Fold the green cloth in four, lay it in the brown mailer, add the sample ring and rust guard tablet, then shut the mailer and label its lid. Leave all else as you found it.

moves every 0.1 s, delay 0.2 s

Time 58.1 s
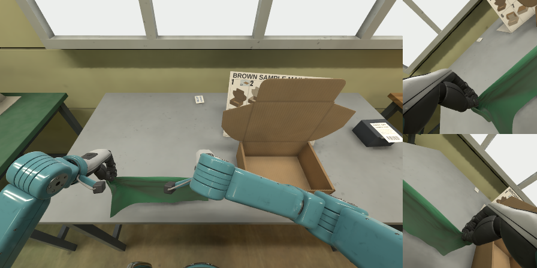C548 R499622315500600500501500600000t515540625i522550626m508550625e567599277 L429622315500600500500500400000t516461625i522449626m506449625e395602233 E500548

R501520527 L500520526
R500523527 L500523525501500500500
R500525527502500500500 L500525526502500500500
R500527526e499498503 L500527526502500500500
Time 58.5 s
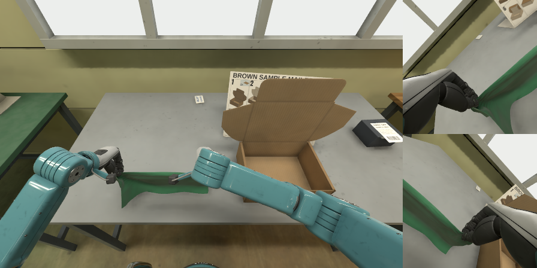C548 R499631325500600499501501600000t515540625i522550626m508550625e567599277 L429631325500600499499499400000t516461625i522449626m506449625e398604238 E500548

R501528525502499500500 L500528525502500500500
R501529525502499500500 L499529524502500500500
R500528525502500500500 L500529524502500500500
R500528525502500501500 L500528524502500500500
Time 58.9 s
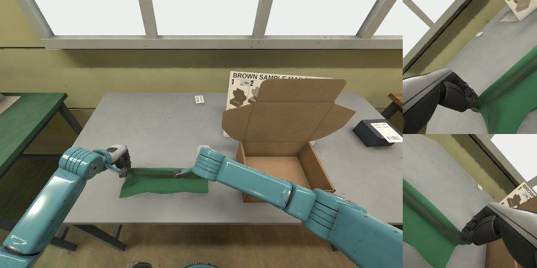C548 R499642335501600501501499600000t515540625i522550626m508550625e566598278 L429642336500600501500501400000t516461625i522449626m506449625e403606243 E500548

R501527525502500501500 L500527523502500500500
R501523521502500500500 L499523519502500500500
R500516516502500500500 L500517514502500500500
R500508508 L499509507
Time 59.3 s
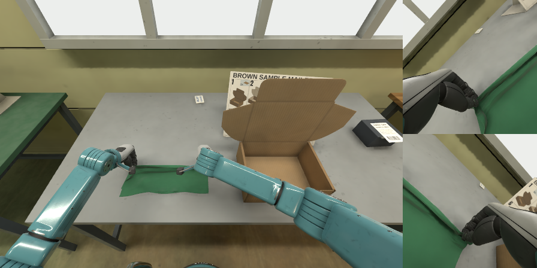C548 R500653345500600503501497600000t515540625i522550626m508550625e562598279 L429653345500600503499503400000t516461625i522449626m506449625e407607249 E500548

R500503503
hold
L500501500
hold
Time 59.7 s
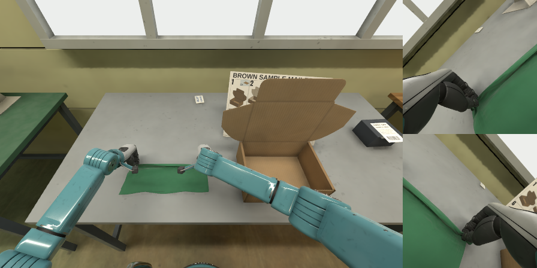C548 R499657348500600505501495600000t515540625i522550626m508550625e559597280 L429656348500600505499505400000t516461625i522449626m506449625e409607252 E500548

R500500502t504531485i497481491m497491495 L500501501t503469485i497521490m499507496
R500500504t501511494i499498497m497503498 L500500504t500488494i499501498m499494499
R499499506t500487499i499517500m498520501 L501500506t499513500i499483501m499481501
R499500506t500478500i499522501m499523501 L501499506t499522500i500478500m500476501
R499499506t501474500i499521499m499520500 L501499506t500525500i499479499m500480500
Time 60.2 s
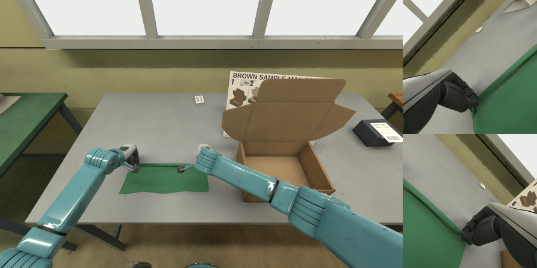C548 R499657349500600505501495600000t515540624i522552625m505552625e559597280 L429656349500600505499505400000t515460624i521447626m504446624e410607252 E500548

R499498506t500486500i500513499 L501499506t500514500i500487499m500491500
R500498507i500505500m500504500 L500499506t500504499i500495499
R500499506 L500499506i500499500
R499493505t500501500 L500492506t500499500
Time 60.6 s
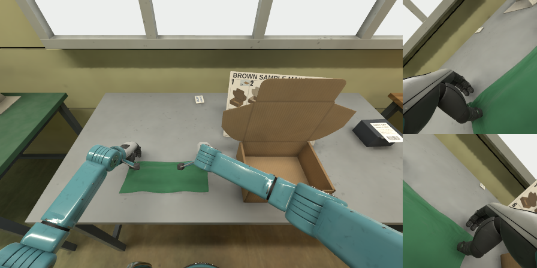C548 R499656351500600505501495600042t515517624i521574625m504575625e557596281 L430656352500600505499505400043t515483624i521425625m504424625e411606255 E500548

R499481503e504493507 L502479505
R496475500500497500500 L504475502500503500500
R492479495500491500500 L508480500500509500500
R487489491499485500500 L512489498499515501500
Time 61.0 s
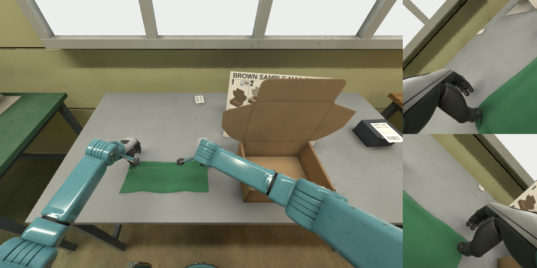C548 R499651353500600505501495600042t515518624i521575626m504576626e557595283 L430651354500600505499505400043t515482624i521425625m504424625e411606257 E500548

R485495489499481499500 L514495498499519501500
R484499487499480499500 L514499497499520500500
R484500486499480500500 L514500497500520500500
R483501486499481500500 L514500496500519500500
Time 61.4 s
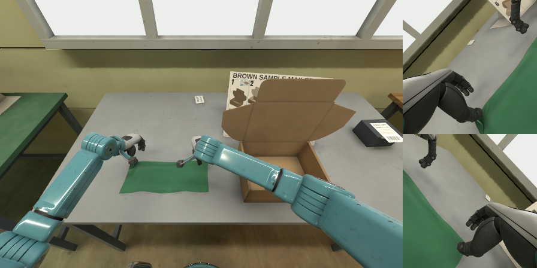C548 R494647349500600504479496598042t515518624i521575626m504576626e560593284 L435647353500600504477504403042t515482624i521425625m504424625e407603259 E500548

R483501486499481500500 L516500496499519500500
R483501485499480500500e503494506 L516501497499520500500
R484500486499480500500 L515501497499520500500
R484500486499480500500 L515500496499520500500
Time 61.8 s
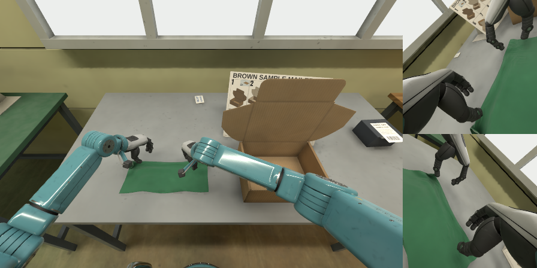C548 R486647343500600503452497588042t515518624i521575626m504576626e562592285 L441647351500600503451503413042t515482624i521425625m504424625e404600262 E500548

R483501486499481500500 L516500496499519500500
R483501486499481500500 L516501496499519500500
R483501486499480500500 L516501497499520500500
R483500486499480500500 L516500497500520500500
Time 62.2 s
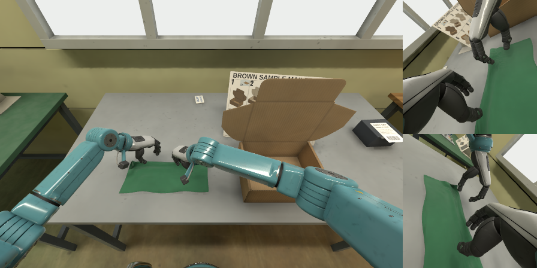C548 R479647337499600502430498571042t515518624i521575626m504576626e562590287 L448647350501600502429502430042t515482624i521425625m504424625e404597266 E500548

R483500486499480499500 L516500496500520500500
R483500485499480499500 L515501495499520501500
R483500486500481500500 L515501497499519501500
R483501486499481500500 L516501497499519500500
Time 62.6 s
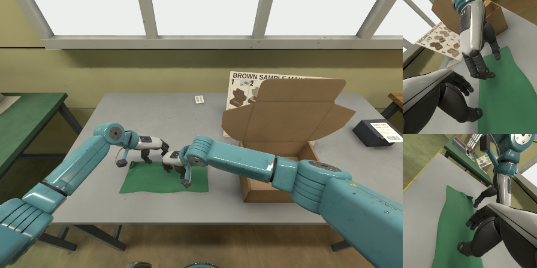C548 R472647332500600501412500548042t515518624i521575626m504576626e559587290 L454647348501600501412501453042t515482624i521425625m504424625e406595272 E500548

R484501486499480500500 L516500496499520500500
R485501487499482500500 L514500496500518501500
R488500490500486500500 L511500498500513501500
R493500494500491500500 L507501499500508500500
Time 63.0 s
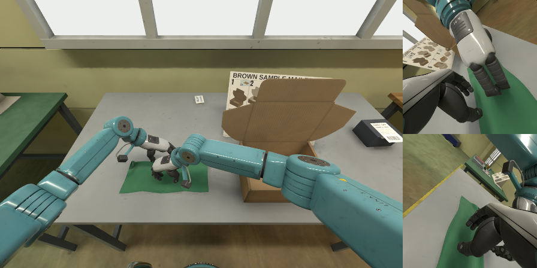C548 R466648326500600500402500522042t515518624i521575626m504576626e553584292 L461648347500600500402500480042t515482624i521425625m504424625e412593278 E500548

R497500497
L500500500500501500500
hold
hold
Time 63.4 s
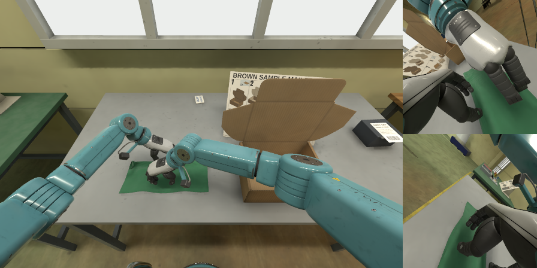C548 R463648323500600500401500511042t515518624i521575626m504576626e549583292 L463648346500600500400500490042t515482624i521425625m504424625e415592281 E500548

R501512504 L500512500
R501524507 L501524501
R500527506 L501527500
R500523503 L501522501
R500516501 L500516500
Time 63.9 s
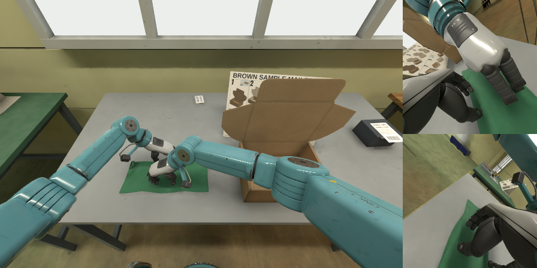C548 R463653325500600500401500512042t515518624i521575626m504576626e547585290 L463653346500600500400500490042t515482624i521425625m504424625e417592281 E500548

R500510500 L500510500
R502508500500500499500 L499507500
Rt500500501
R502508500t500501501i501502500
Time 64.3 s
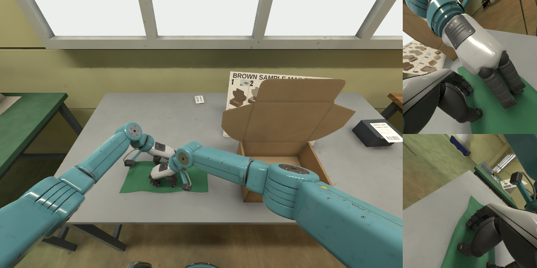C548 R463658326499600500401499512041t515518624i521574626m504575625e543587289 L463659347500600500400500490042t515482624i521425625m504425625e420593283 E500548

Li500499501
Ri501503500m500501500 Li500498501
R502507500t500506500i500496500m500495500 Lt500495500i500504500m500504500
R502506500 L498506499i500505500
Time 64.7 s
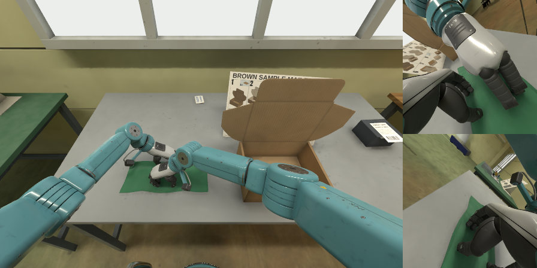C548 R462658326500600500401500511042t515518625i521574625m504575625e542586289 L463659347500600500400500490042t516482624i521426625m504425625e420593283 E500548

Rm500495500 Lm500504500
R503505500t500506500i500495500m500495500 L499505499t499496500i500505500m500504500
Rm500495500 Lt499496500i500505500m500504500
R502505500t500505500i500496500m500495500 Lt499496500i500505500m500504500
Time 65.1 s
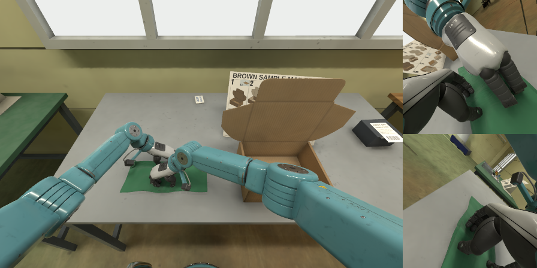C548 R462658326500600500401500511035t515521625i521571625m504571625e542586289 L463658347500600500401500490036t516480624i521430625m504429625e420593283 E500548

Rt500506500i500496500m500495500 Lt500496500i500505500m500504500
Rt500506500i500496500m500495500 L498505499t500496500i500505500m500504500
Rt500506500i500496500m500495500 Lt499495500i500505500m500504500
Rt500506500i500496500m500495500 Li500505500m500504500
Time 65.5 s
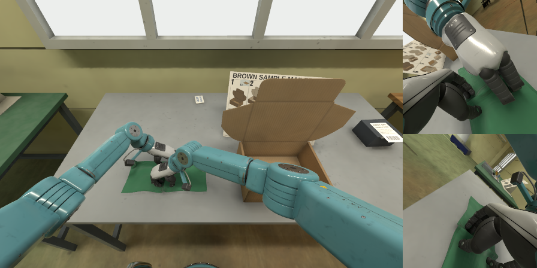C548 R463658326500600500401500511026t515525625i521566625m504565625e543586289 L463658347500600500401500490028t516477624i521435625m504433625e420593283 E500548

Rt500506500i500496500m500495500 Lt499495500i500505500m500504500
Rt501506499i500496500m500494499 Lt499495500i500505500m500504500
Rt501506499i500496500m500494499 Lt500495500i500505500m500504500
Rt501506500i500495500m500495500 L499506499t500495500i500505500m500504500
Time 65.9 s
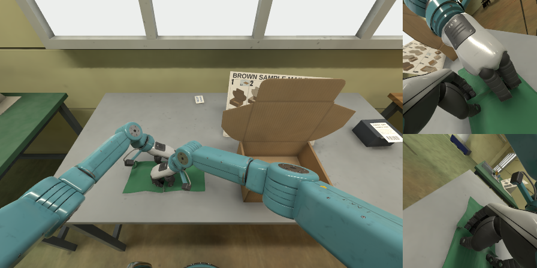C548 R463658326500600500401500511014t514531625i521561625m504559626e543586289 L463658347500600500401500490018t516472624i521441625m504439625e420593283 E500548

Ri500495500m500495500 Lt499495500i500505500m500504500
Rt501500500i500495500m500495500 L498506499t499494500i500505500m500504501
Rt500500499i500494500m500494499 L498505499t499498499i500506499m500504500
R502505500i500493499m500493499 Li500507498m500505500
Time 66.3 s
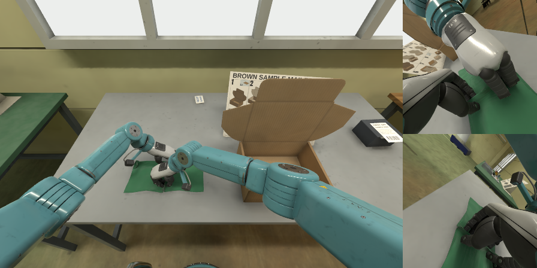C548 R463658326500600500401500511007t515534625i521557626m504554626e543586289 L463658347500600500401500490009t516469625i521446626m505443625e420593283 E500548

Ri500492498 Lm500505500
Rt501509498i500494498m501497498 Li500502499m500505500
Rt503522493i499487495m501494496 Lm500505500
R502506499t504534486i498480490m501490494 Lt500491498i499505498m500501499
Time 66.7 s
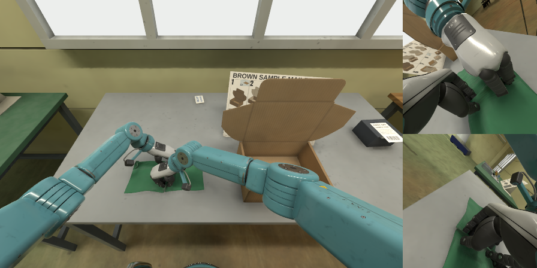C548 R463658326500600500401500511005t514531625i521552626m504550626e543586289 L464658347500600500400500490006t515470625i521449626m505448625e420593282 E500548

Rt505536484i498478489m501489494 L498506500t502479494i498513495m500504497
Lt503467487i498521490m500508495
Ri498478489 Lt504465484i498523488m500509494
Rt506536484m503488494 Lt504466484m501510495
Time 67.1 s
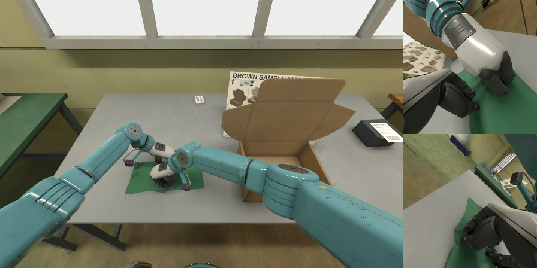C548 R462658326500600500401500511001t514534624i521550625m503549625e543586289 L463658347500600500400500490004t516469625i521450625m504451625e420593282 E500548

Rt506536483i498477488 Lt504466484i498522488
L498505500t504465484
Rm500487493
Li497523488m501511494
